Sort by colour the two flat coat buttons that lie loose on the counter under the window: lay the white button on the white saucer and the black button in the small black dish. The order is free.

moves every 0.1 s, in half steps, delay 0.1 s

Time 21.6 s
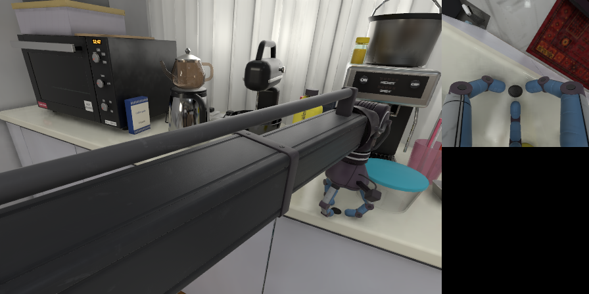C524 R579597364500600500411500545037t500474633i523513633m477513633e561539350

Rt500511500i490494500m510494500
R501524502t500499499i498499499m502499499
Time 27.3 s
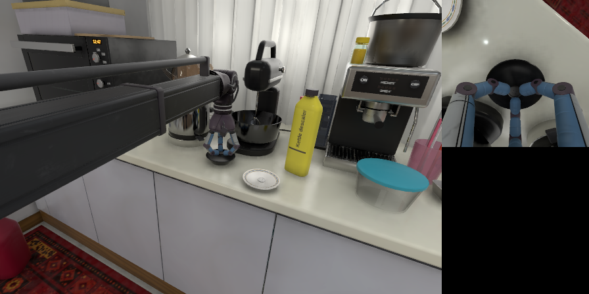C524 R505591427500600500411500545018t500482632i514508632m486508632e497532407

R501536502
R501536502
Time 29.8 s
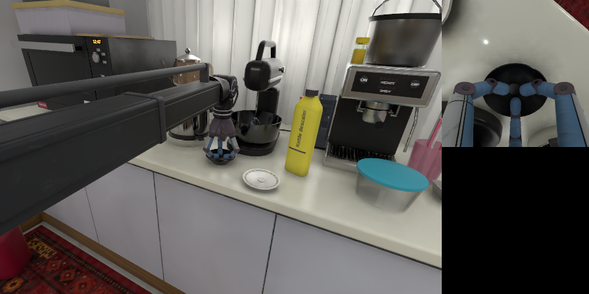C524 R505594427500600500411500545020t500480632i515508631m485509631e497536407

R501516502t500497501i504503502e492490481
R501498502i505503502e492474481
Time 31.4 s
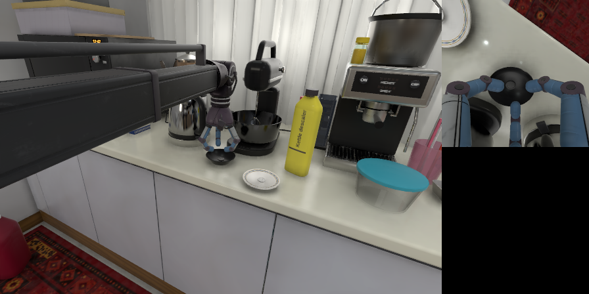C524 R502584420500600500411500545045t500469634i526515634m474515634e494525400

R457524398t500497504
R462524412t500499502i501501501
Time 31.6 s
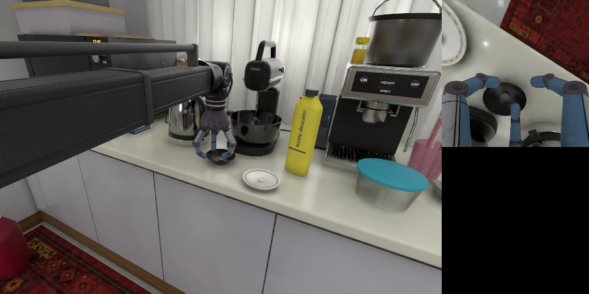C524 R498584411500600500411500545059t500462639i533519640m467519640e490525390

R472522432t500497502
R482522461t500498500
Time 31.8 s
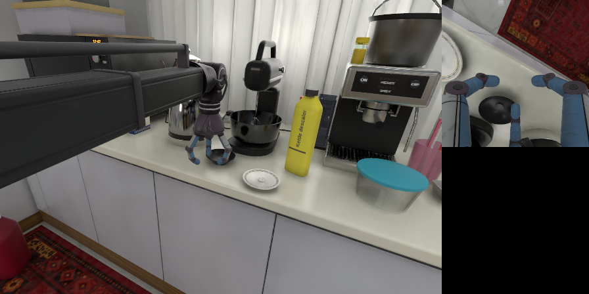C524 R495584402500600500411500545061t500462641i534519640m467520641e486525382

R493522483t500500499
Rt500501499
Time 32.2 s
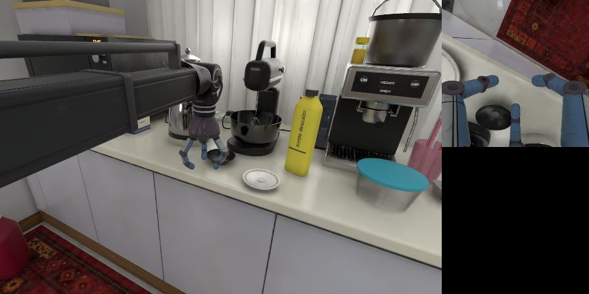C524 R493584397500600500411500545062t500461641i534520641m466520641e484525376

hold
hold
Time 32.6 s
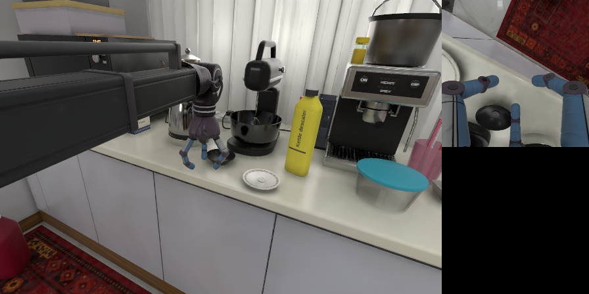C524 R493584397500600500411500545062t500461641i534520641m466520641e484525377

hold
hold
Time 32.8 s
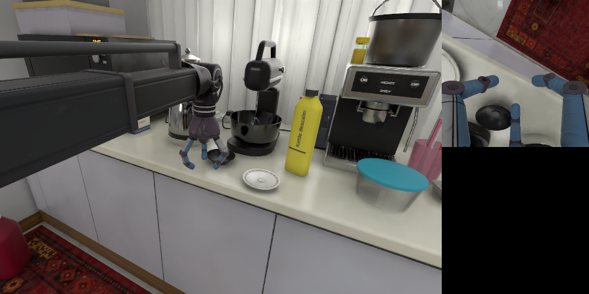C524 R493584397500600500411500545062t500461641i534520641m466520641e484525377

done
